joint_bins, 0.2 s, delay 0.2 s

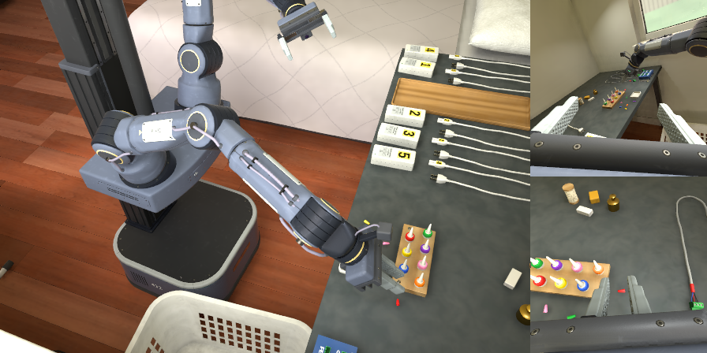R joints -7 67 -62 36 71 53 126, 807 -302 81, 69 19 -70, 27 -96 0, 24. L joints -1 -5 -14 120 78 57 38, 442 158 272, 61 -79 -11, -75 -53 -38, 110. Torso joints 335. Camera 814 -808 864, -34 61 -72, 90 43 -6

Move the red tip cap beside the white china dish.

130 131 129 126 128 126 128 56 128 128 128 128 128 128 128 255 128
